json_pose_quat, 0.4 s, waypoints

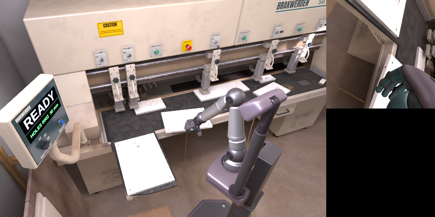R 450 -91 132, 5 -54 -84, 80 53 -29, 31, tips 15 24 124, 21 70 125, 4 70 125, -12 71 122, -27 73 109. Base. Camera -231 894 1327, 55 -54 -64, -70 -71 0
{"arm": {"position": [0.450, -0.091, 0.132], "rotation": [0.147, 0.420, 0.863, -0.240], "gripper": 0.031, "thumb": [0.015, 0.024, 0.124], "index": [0.021, 0.070, 0.125], "middle": [0.004, 0.070, 0.125], "ring": [-0.012, 0.071, 0.122], "little": [-0.027, 0.073, 0.109]}, "base": [0.000, 0.000, 0.000]}

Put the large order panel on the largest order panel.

{"arm": {"position": [0.430, -0.154, 0.106], "rotation": [0.240, 0.203, 0.892, -0.326], "gripper": 0.032, "thumb": [0.015, 0.023, 0.124], "index": [0.021, 0.071, 0.125], "middle": [0.004, 0.070, 0.124]}}
